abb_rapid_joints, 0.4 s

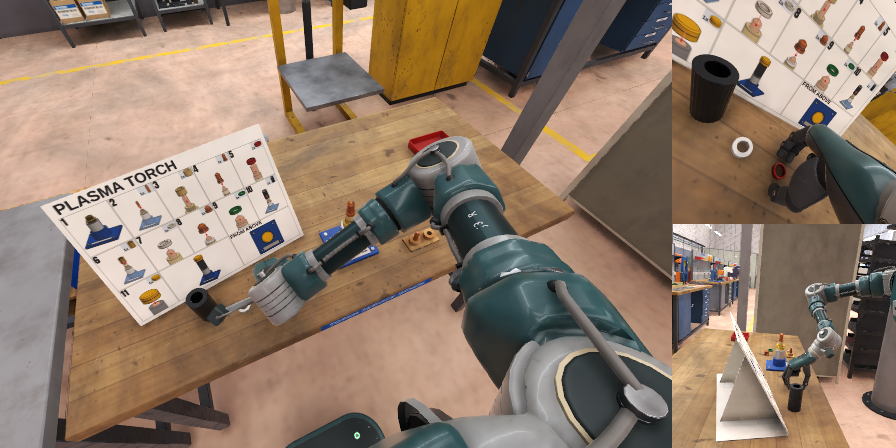R joints 73 29 -116 115 21 -76 108, 444 -12 15, 0 -1 -100, 100 0 0, 37, tips 15 20 125, 24 72 126, 6 72 125, -10 40 66, -21 39 59. Torso joints 763. Base. Head -24 53. Camera 122 -33 657, 55 -24 -80, -40 -92 0
MoveAbsJ [72.6,29.3,-116.1,115.1,20.9,-75.7,108.3], vmax, fine, tool0;
g_MoveTo 37.0;
Set_thumb [15.1,20.1,124.5];
Set_index [24.2,72.1,125.6];
Set_middle [6.1,72.1,124.7];
Set_ring [-10.2,40.2,65.9];
Set_little [-21.2,39.2,59.4];
Set_torso [763.3];
Set_base [0.0,0.0,0.0];
Set_head [-23.7,52.6];

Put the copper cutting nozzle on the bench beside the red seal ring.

MoveAbsJ [76.6,32.2,-114.5,119.8,24.6,-77.1,106.4], vmax, fine, tool0;
g_MoveTo 35.3;
Set_thumb [15.1,21.5,124.5];
Set_index [24.1,72.3,125.6];
Set_middle [6.1,72.1,125.7];
Set_ring [-10.2,39.9,65.8];
Set_little [-21.2,39.7,59.0];
